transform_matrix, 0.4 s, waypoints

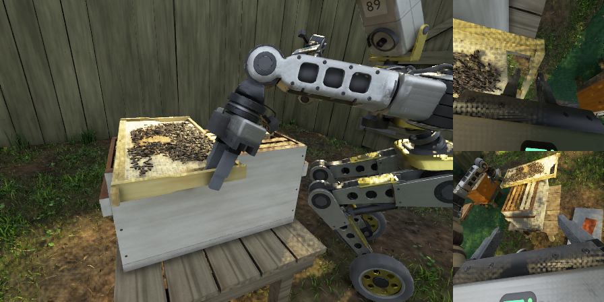R 361 -27 480, 29 82 -49, 90 -41 -16, 110. L 424 664 277, 30 30 -90, -71 71 0, 32. Camera 278 977 466, 33 -87 -37, -93 -37 4
right matrix: 0.338 0.896 0.289 0.361 0.394 -0.414 0.821 -0.027 0.855 -0.164 -0.493 0.480; gripper: 0.110
left matrix: -0.641 -0.707 0.300 0.424 -0.639 0.708 0.302 0.664 -0.426 0.002 -0.905 0.277; gripper: 0.032

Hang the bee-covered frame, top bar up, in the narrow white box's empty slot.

left matrix: -0.640 -0.707 0.301 0.423 -0.639 0.707 0.302 0.664 -0.426 0.001 -0.905 0.277; gripper: 0.000
